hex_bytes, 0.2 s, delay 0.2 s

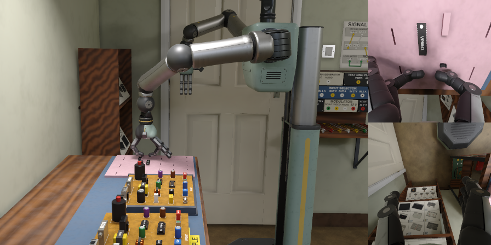R 12 215 1995, 0 100 0, 0 0 -100, 126, tips 0 -75 145, 23 74 147, 0 74 147, -23 74 147. L -159 457 1541, 0 100 0, -100 0 4, 19, tips 0 19 129, 23 -102 129, 0 -17 130, -23 -103 129. Base. Camera 1237, 0 19 98, 100 -1 0

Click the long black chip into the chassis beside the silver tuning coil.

8008008008008008000008008008008008008008008008008008008008897CF7B58038027C8D96800800800800800800800800800800800800800800800
